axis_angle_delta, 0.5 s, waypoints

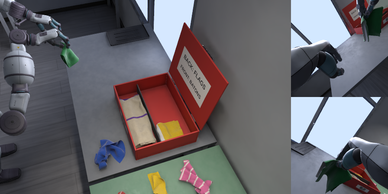R 779 -15 289, 56 0 -83, 83 0 56, 0, tips 21 48 154, 30 67 156, 6 65 155. L 721 240 202, 33 -8 -94, -90 26 -34, 29, tips 21 -33 153, 30 -83 155, 6 -83 154. Base. Camera 836 -1264 1254, 21 59 -78, 94 -33 0

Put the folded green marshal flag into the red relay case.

right position: 0.0 -0.1 0.0; rotation: 0.84 0.30 0.46 0.1; thumb: 0.1 1.3 -0.4; index: -0.1 -1.0 -0.3; middle: 0.0 -0.4 -0.1
left position: 0.0 -0.1 0.0; rotation: 0.92 0.36 0.14 0.1; thumb: 0.0 0.0 0.0; index: 0.0 0.1 0.0; middle: 0.0 0.1 0.0
base: 2.9 -4.9 -0.1
